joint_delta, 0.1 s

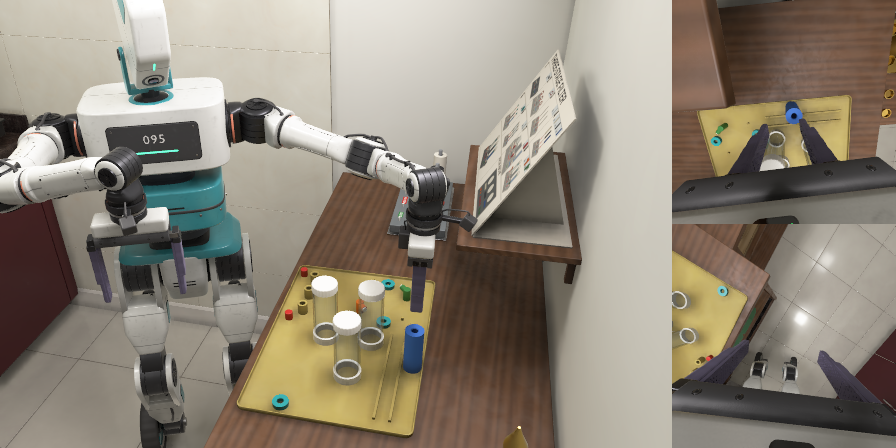R joints 95 7 -74 69 -91 107 -117, 508 -15 252, 0 0 -100, 0 -100 0, 128. L joints 79 51 -54 51 67 -107 65, 539 519 182, -1 -1 -100, 94 -34 -1, 57. Torso joints 387. Base. Camera 1506 192 985, -84 14 -53, 17 99 -1

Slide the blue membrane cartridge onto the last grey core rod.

L484466497451485545496500 B500500500
